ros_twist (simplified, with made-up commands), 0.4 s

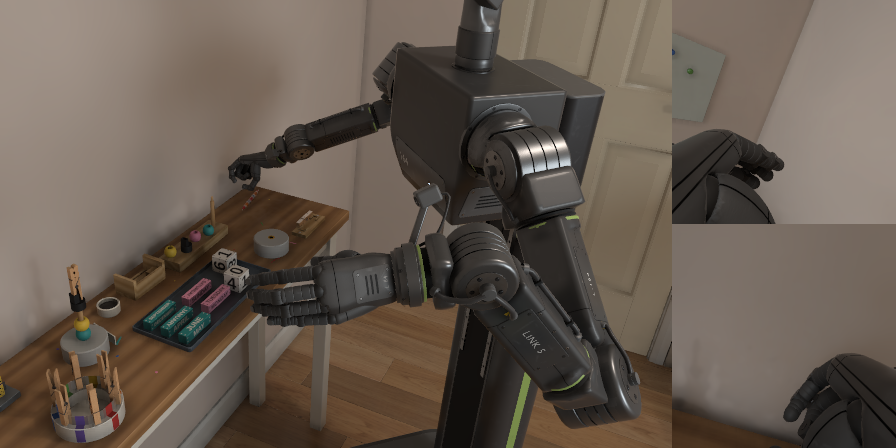R 321 -594 81, 46 11 -88, 56 -81 19, 12, tips 15 22 90, 14 57 91, 5 36 63, -8 34 55, -18 32 50. L 451 347 451, 54 -76 -37, -84 -51 -17, 81, tips 13 10 103, 18 -89 104, 3 -89 105, -11 -90 102, -24 -88 86. Base. Camera 614 921 853, -30 -81 -49, -95 32 5

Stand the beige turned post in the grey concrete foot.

right_twist: {linear: {x: 0.028, y: 0.044, z: 0.023}, angular: {x: 0.41, y: -0.58, z: 0.02}}
right_gripper: {position: 0.012}
right_thumb: {thumb_x: 0.000, thumb_y: 0.000, thumb_z: 0.000}
right_index: {index_x: 0.000, index_y: 0.000, index_z: 0.000}
right_middle: {middle_x: 0.000, middle_y: 0.000, middle_z: 0.000}
right_ring: {ring_x: 0.000, ring_y: 0.000, ring_z: 0.000}
right_little: {little_x: 0.000, little_y: 0.000, little_z: 0.000}
left_twist: {linear: {x: 0.000, y: 0.000, z: 0.000}, angular: {x: 0.00, y: 0.00, z: 0.00}}
left_gripper: {position: 0.081}
left_thumb: {thumb_x: 0.000, thumb_y: 0.000, thumb_z: 0.000}
left_index: {index_x: 0.000, index_y: 0.000, index_z: 0.000}
left_middle: {middle_x: 0.000, middle_y: 0.000, middle_z: 0.000}
left_ring: {ring_x: 0.000, ring_y: 0.000, ring_z: 0.000}
left_little: {little_x: 0.000, little_y: 0.000, little_z: 0.000}
cmd_vel: {linear: {x: 0.000, y: 0.000}, angular: {z: 0.000}}
